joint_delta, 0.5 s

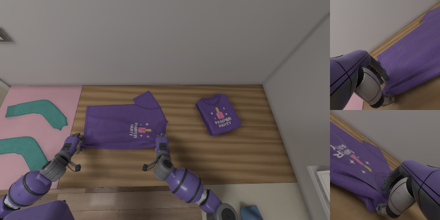R joints 89 59 -59 123 29 -71 62, 577 -207 28, 27 0 -96, 96 0 27, 30, tips 15 24 124, 21 70 125, 4 70 125, -12 70 122. L joints 80 56 -47 122 28 -73 56, 578 212 29, 27 0 -96, -96 0 -27, 31, tips 15 -24 125, 21 -70 125, 4 -70 125, -12 -70 122. Torso joints 280. Base. Camera 333 -205 903, 46 -3 -89, -1 -100 3

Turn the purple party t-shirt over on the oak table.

R552498527509594436464511t500494500i500505500m500506500r500505500 L556497523511586426472510t500506500i500494500m500495500r500494500 B500500500
